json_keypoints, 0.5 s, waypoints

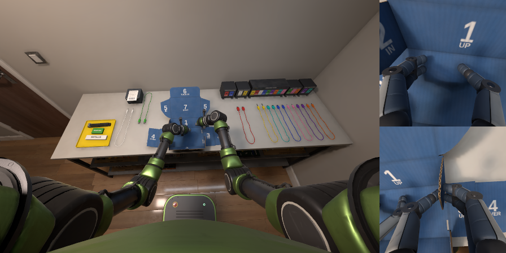R 631 -88 864, 39 2 -92, 4 -100 0, 0, tips 0 -8 145, 12 7 145, -12 7 146. L 609 61 822, 47 9 -88, 8 -99 -6, 60, tips 0 38 145, 12 -38 147, -12 -40 146. Base. Head 0 58. Camera 94 0 1696, 53 0 -85, 0 -100 0
{"right": {"points": [583.7, -90.4, 974.2, 630.2, -78.3, 863.8, 631.1, -98.3, 863.8], "thumb": [0.0, -7.7, 144.6], "index": [11.5, 7.1, 145.4], "middle": [-11.5, 6.6, 145.9]}, "left": {"points": [552.1, 49.9, 927.4, 612.1, 21.6, 819.8, 605.8, 101.0, 825.0], "thumb": [0.0, 38.2, 145.5], "index": [11.5, -37.9, 146.8], "middle": [-11.5, -39.6, 146.4]}, "base": [0.0, 0.0, 0.000], "head": [0.000, 1.012]}

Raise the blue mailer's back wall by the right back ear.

{"right": {"points": [553.0, -95.8, 935.5, 598.6, -78.7, 825.4, 599.8, -98.7, 824.6], "thumb": [0.0, 11.1, 134.2], "index": [11.5, -7.3, 139.4], "middle": [-11.5, -7.4, 138.8]}, "left": {"points": [551.0, 51.6, 905.7, 609.5, 19.5, 796.8, 602.6, 106.7, 802.6], "thumb": [0.0, 49.3, 146.8], "index": [11.5, -37.3, 146.8], "middle": [-11.5, -33.8, 149.1]}, "base": [0.0, 0.2, 0.001], "head": [0.003, 1.011]}
